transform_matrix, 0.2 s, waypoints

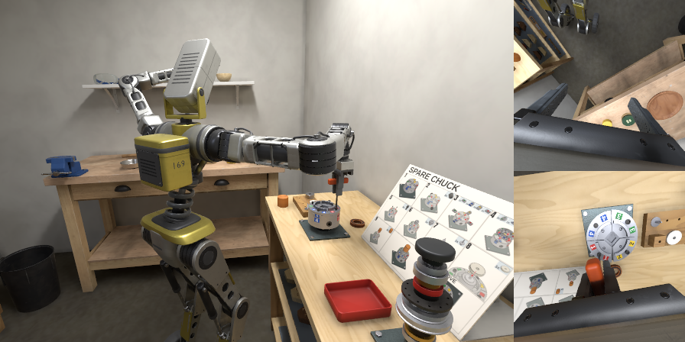R 311 -463 166, 0 -1 -100, 61 79 -1, 15. L 331 316 410, 0 0 -100, 0 100 0, 110. Base. Camera -552 -799 509, 74 60 -28, 62 -78 -3
right matrix: -0.792 0.610 0.005 0.311 0.610 0.792 -0.011 -0.463 -0.011 -0.006 -1.000 0.166; gripper: 0.015
left matrix: -1.000 -0.001 0.000 0.331 -0.001 1.000 -0.001 0.316 0.000 -0.001 -1.000 0.410; gripper: 0.110
base: 0.000 0.000 0.000

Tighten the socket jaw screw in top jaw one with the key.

right matrix: -0.373 0.928 0.010 0.310 0.928 0.373 -0.008 -0.462 -0.011 0.006 -1.000 0.163; gripper: 0.000
